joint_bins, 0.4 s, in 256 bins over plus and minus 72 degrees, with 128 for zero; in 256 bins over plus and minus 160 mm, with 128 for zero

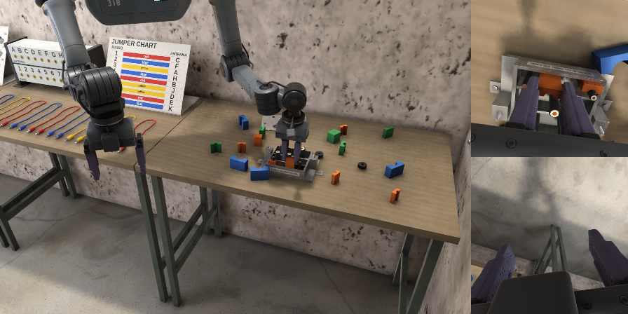R joints 31 -11 -12 81 -7 -114 22, 565 -81 259, 0 0 -100, 0 -100 0, 94. L joints -7 7 10 100 62 -99 77, 339 413 82, 0 0 -100, -53 -85 0, 28. Torso joints 711. Base. Camera 1351 55 775, -83 14 -55, 19 98 -3

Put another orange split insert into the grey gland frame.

128 128 128 128 128 128 128 255 130 124 131 125 127 132 125 3 128 128 128 128
